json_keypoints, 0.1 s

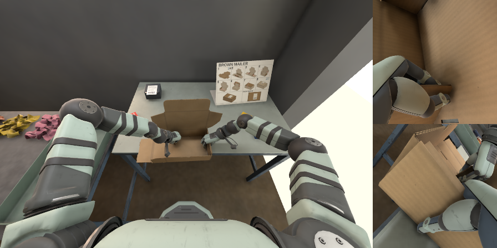R 475 -123 800, -1 9 -100, -6 99 9, 10, tips 11 26 107, 18 52 107, 2 44 99, -11 44 98. L 507 76 795, 16 22 -96, -55 83 10, 0, tips 13 -31 104, 16 -41 104, 2 -39 104, -10 -37 101. Base. Head 0 52. Camera 128 1 1464, 61 0 -79, 0 -100 0
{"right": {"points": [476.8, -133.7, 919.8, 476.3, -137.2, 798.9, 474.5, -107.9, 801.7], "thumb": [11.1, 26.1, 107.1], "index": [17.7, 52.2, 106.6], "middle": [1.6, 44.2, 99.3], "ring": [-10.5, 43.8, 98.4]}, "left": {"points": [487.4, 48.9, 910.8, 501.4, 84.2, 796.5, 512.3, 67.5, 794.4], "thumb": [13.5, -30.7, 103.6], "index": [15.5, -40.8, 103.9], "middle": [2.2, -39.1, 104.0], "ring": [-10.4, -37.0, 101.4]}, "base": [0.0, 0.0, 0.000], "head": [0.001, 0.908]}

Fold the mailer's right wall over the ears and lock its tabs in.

{"right": {"points": [477.2, -135.3, 925.1, 476.3, -137.1, 804.7, 475.2, -117.2, 806.1], "thumb": [11.6, 37.8, 105.2], "index": [17.7, 52.0, 106.6], "middle": [4.1, 36.1, 93.6], "ring": [-9.4, 37.2, 94.8]}, "left": {"points": [488.0, 52.1, 902.8, 501.5, 87.9, 788.7, 512.5, 71.4, 786.5], "thumb": [17.7, -57.8, 89.6], "index": [16.7, -28.6, 97.9], "middle": [4.2, -32.2, 100.1], "ring": [-8.6, -29.0, 96.6]}, "base": [0.1, -0.1, 0.000]}
